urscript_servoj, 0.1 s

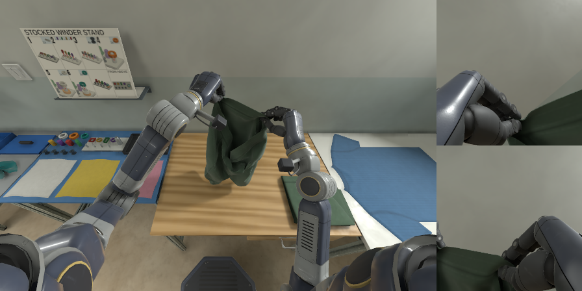R joints 54 -1 -48 129 39 -31 3, 499 -145 661, 79 53 -31, 53 -33 78, 0, tips 14 39 125, 22 49 125, 6 48 126, -12 47 122, -28 49 110. L joints 18 50 -47 111 13 -60 28, 572 -6 692, 66 -33 -67, -60 29 -74, 0, tips 16 -39 125, 22 -50 126, 4 -48 126, -13 -48 121, -28 -50 110. Torso joints 767. Base. Head 0 49. Camera 112 0 965, 66 0 -75, 0 -100 0
servoj([0.9507, -0.0202, -0.8463, 2.2530, 0.6877, -0.5397, 0.0450]) # right
rq_move(255) # right
set_thumb([0.014, 0.039, 0.125]) # right
set_index([0.022, 0.049, 0.125]) # right
set_middle([0.006, 0.048, 0.126]) # right
set_ring([-0.012, 0.047, 0.122]) # right
set_little([-0.028, 0.049, 0.110]) # right
servoj([0.3111, 0.8756, -0.8193, 1.9353, 0.2199, -1.0402, 0.4825]) # left
rq_move(255) # left
set_thumb([0.016, -0.039, 0.125]) # left
set_index([0.022, -0.050, 0.126]) # left
set_middle([0.004, -0.048, 0.126]) # left
set_ring([-0.013, -0.048, 0.121]) # left
set_little([-0.028, -0.050, 0.110]) # left
set_torso([0.767])
set_base([0.000, 0.000, 0.0000])
set_head([0.0017, 0.8517])

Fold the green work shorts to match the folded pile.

servoj([0.9518, -0.0208, -0.8447, 2.2545, 0.6929, -0.5420, 0.0413]) # right
rq_move(253) # right
set_thumb([0.019, 0.076, 0.105]) # right
set_index([0.019, 0.029, 0.116]) # right
set_middle([0.005, 0.037, 0.119]) # right
servoj([0.3113, 0.8760, -0.8192, 1.9357, 0.2200, -1.0403, 0.4811]) # left
rq_move(203) # left
set_thumb([0.015, -0.024, 0.124]) # left
set_index([0.022, -0.069, 0.126]) # left
set_middle([0.004, -0.071, 0.126]) # left
set_ring([-0.014, -0.073, 0.123]) # left
set_little([-0.029, -0.074, 0.110]) # left
set_base([0.000, 0.000, 0.0001])
set_head([0.0006, 0.8517])
